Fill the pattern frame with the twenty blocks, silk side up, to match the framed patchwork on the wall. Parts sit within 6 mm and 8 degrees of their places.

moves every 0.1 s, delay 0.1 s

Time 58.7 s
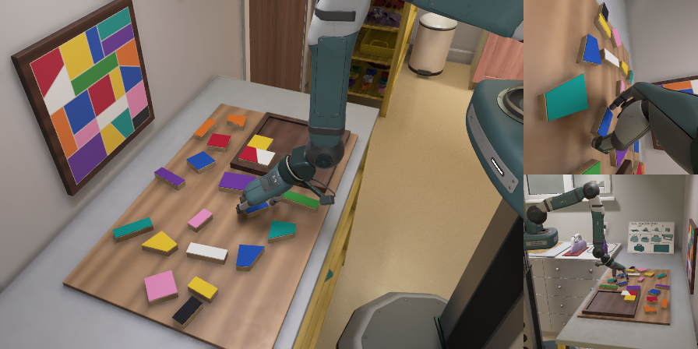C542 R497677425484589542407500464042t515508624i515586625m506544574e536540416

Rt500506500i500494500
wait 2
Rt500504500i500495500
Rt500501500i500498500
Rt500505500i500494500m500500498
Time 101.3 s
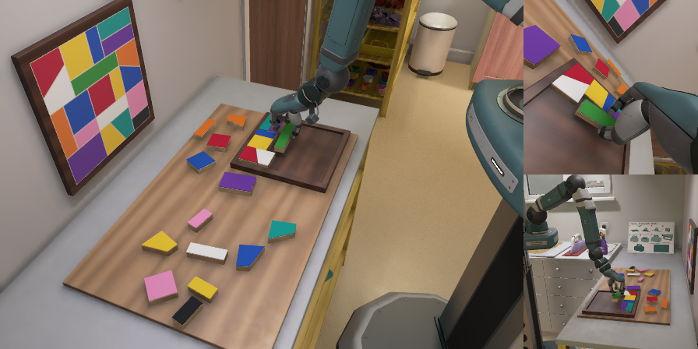C542 R515669485507599514413499548013t516528623i516566625m506545565e557532452

R500511499500500500500
R499512498
R499510498
R499507498
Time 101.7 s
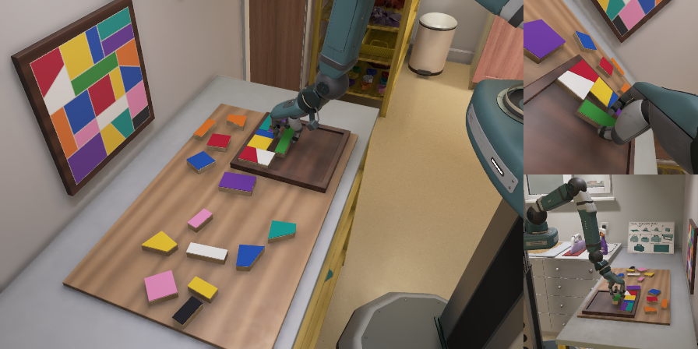C542 R515673485507599515412499547013t516528623i516566625m506545565e555535453

R500504499500499500500t500502500i500498500
Rt501500500i500500501
Rt500498500i500502500
hold
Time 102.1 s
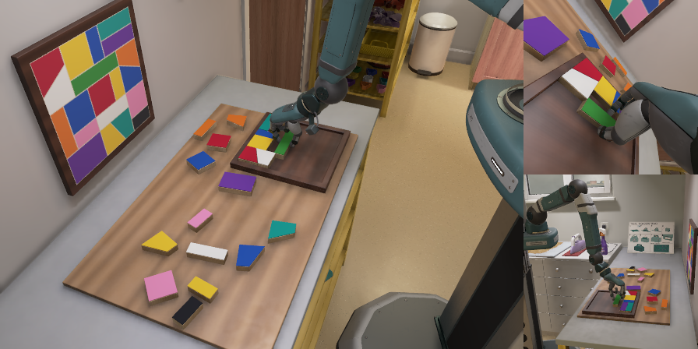C542 R515675484507599515412499547014t516527624i516567626m506545565e554537453

R500500500
hold
R500499500502500502500t500498500i500501500m500499504
R501499499504499504500t500498501i500502501m500500506
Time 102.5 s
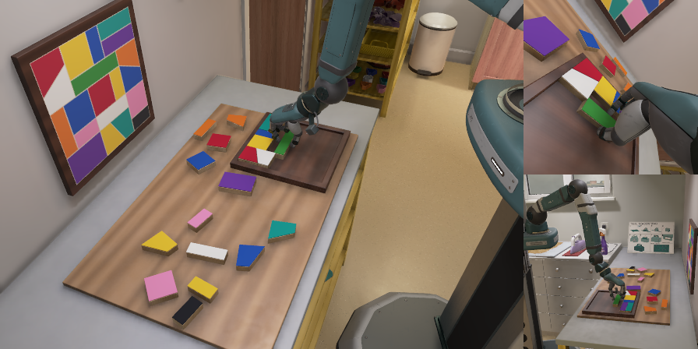C542 R515675484506599515412499547016t516526623i516568625m506545565e554537453

R502498499507499506500m500500506
R502498498509498509500m500500505
R503498498510498509500t500499500m500499504
R502498499510498509500
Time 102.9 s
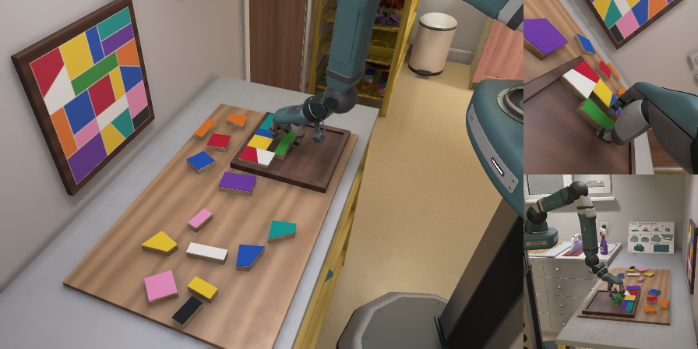C542 R515674484496596526412484544019t515524624i516571626m506544572e554539453

R499498500507499507500
R494499502m500500501
R490500505
R489500505
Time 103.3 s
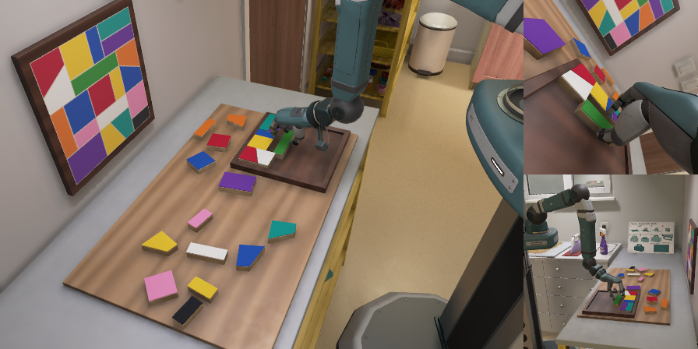C542 R514673485488593534413474541019t515523624i516571626m506543574e552543454

R491500504
R493500503500500500500
R496500501
hold
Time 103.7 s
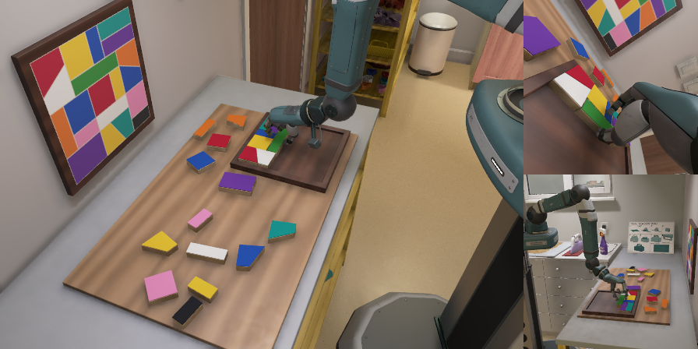C542 R510673486488593533413474541019t515523624i516571626m506543574e552543454

hold
R501499499
R503496499
R502492499
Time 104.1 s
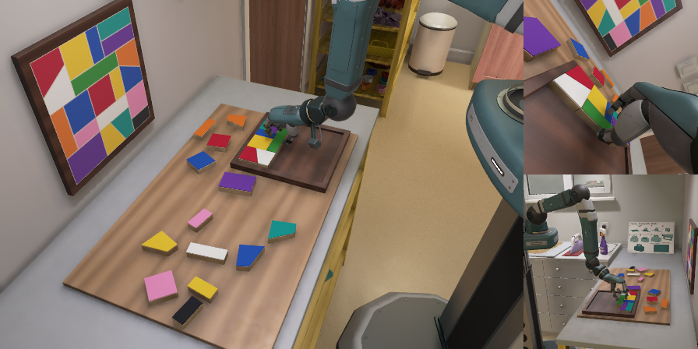C542 R510673486488593533413474541019t515523624i516571626m506543574e552543454

R499488501t500495500i499506499
R490485509498501498500t500483500i499517499
R480486519496501496500
R468490531494501494500
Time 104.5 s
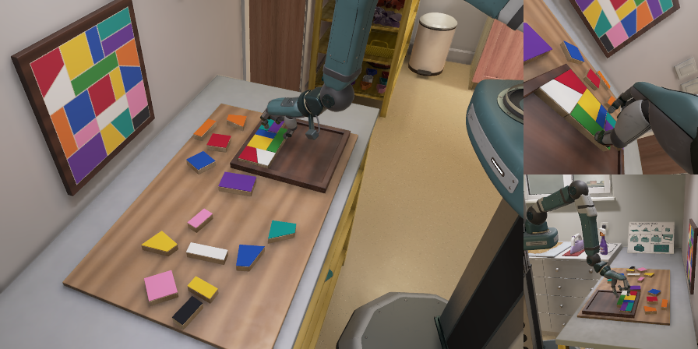C542 R508667489489594531412476542033t515514624i515580625m506543574e553538453

R459496539493501492500i500504500
R456501541493501492500
R459505539493501492500
R466510532494501494500
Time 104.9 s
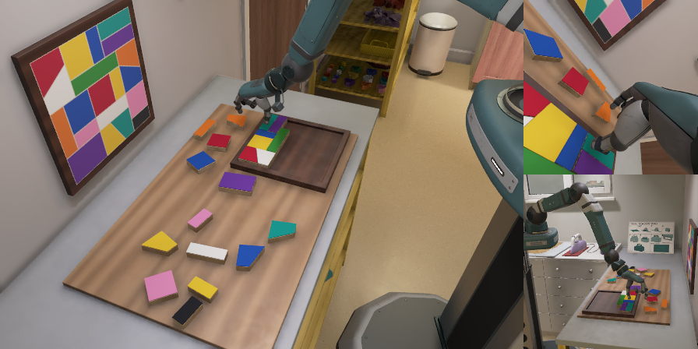C542 R491667505501598522411491545045t515506624i515588625m506543574e553541454

R474514524496501496500
R483513515498500497500
R490509508499500498500
R496505503
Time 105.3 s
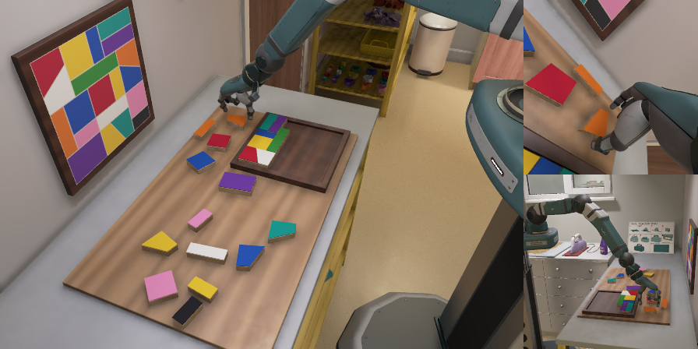C542 R481672514508598516411500546045t515506624i515588625m506543574e551555457

hold
hold
R500500500
R500501500500500500500
R500505500
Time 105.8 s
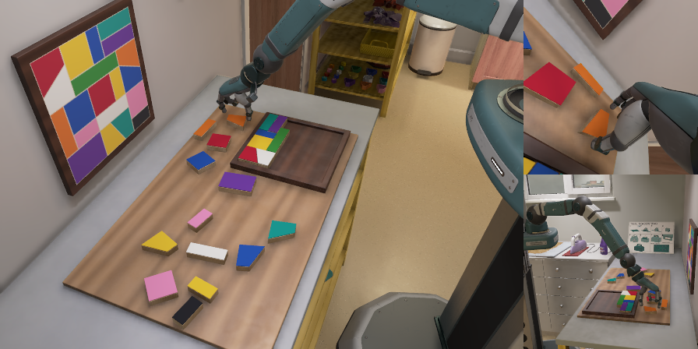C542 R480673514508598515411500546045t515506624i515588625m506543574e550557457

R500508500
R500510500
R500509500
R500506500
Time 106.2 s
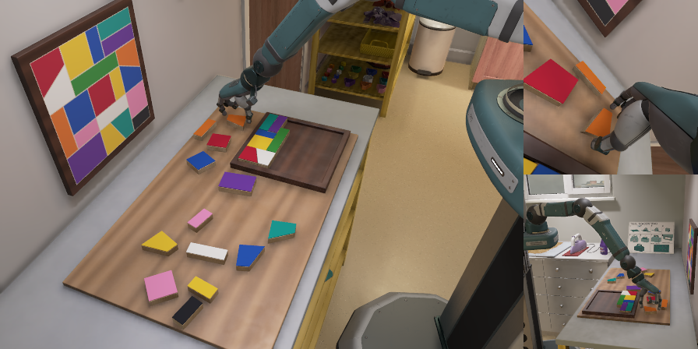C542 R480676514508598515411500546045t515506624i515588625m506543574e550560457

hold
hold
Rt500506500i501494500
hold
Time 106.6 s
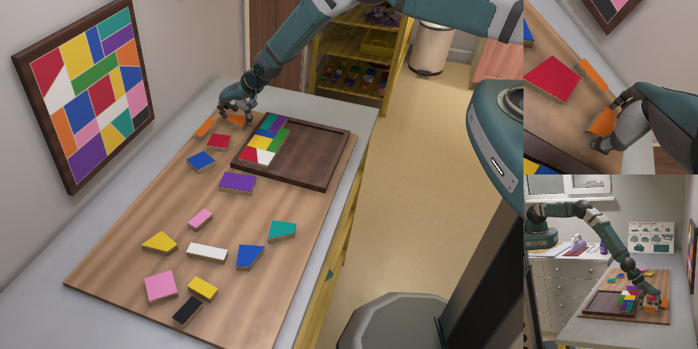C542 R480677514508598515411500546045t515506624i515588625m506543574e550561457

Rt500506500i500494500
Rt500505500i500495500
Ri500495500
Rt500502500i500497500
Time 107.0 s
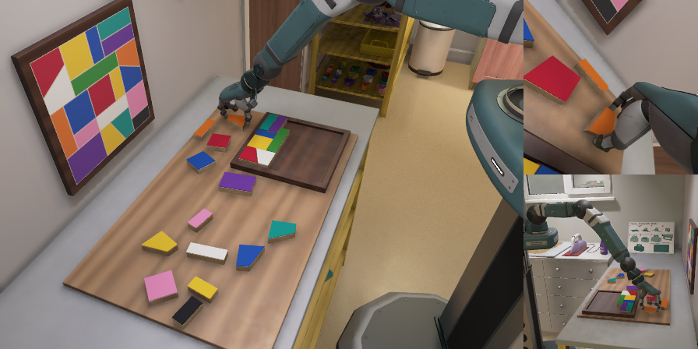C542 R480677514508598515411500546036t515511624i515582625m506543574e550561457

Rt500505500i500494500m500500497
hold
Rt500507500i500493500m500500497
Rm500500497
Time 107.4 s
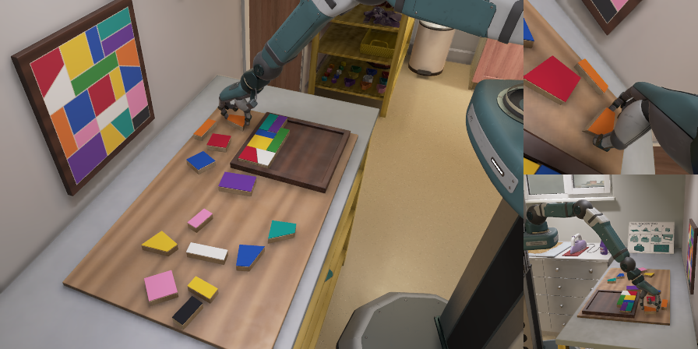C542 R480677514508598515411500546035t515511624i515580625m506543572e550561457

Rt501508500m500500497
Ri501493499m500500497
Rm500500497
hold
R500500500501499500500t500507499m500500497
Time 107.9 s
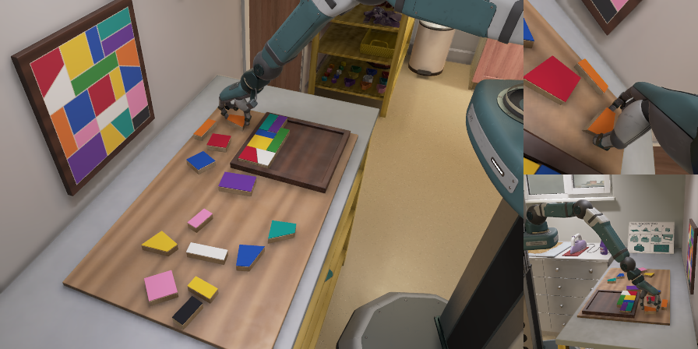C542 R480677514508598515411500546035t515512625i515580625m506543568e550561457

R500500499502497499500
R500500499505493498500
R500501499507490497500
R500501498508489497500
